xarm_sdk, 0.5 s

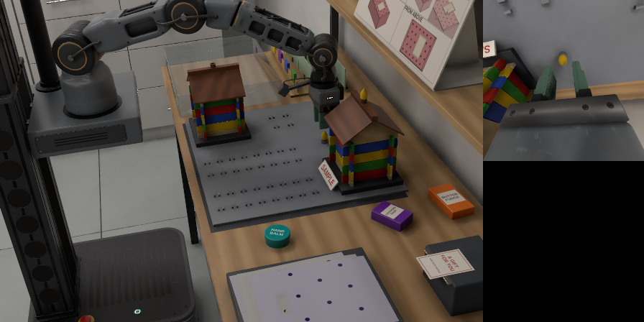R 644 -208 75, 0 0 -100, -1 100 0, 31. Base. Camera 224 -1614 890, 12 84 -53, 98 -18 -7
arm.set_servo_cartesian([644.0, -208.0, 75.2, -180.0, 0.3, -179.2])
arm.set_gripper_position(276)
base.move(0.0, 0.0, 0.0)

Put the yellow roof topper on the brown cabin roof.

arm.set_servo_cartesian([644.4, -209.0, 64.3, -180.0, 0.3, -179.2])
base.move(0.3, 0.0, 0.0)
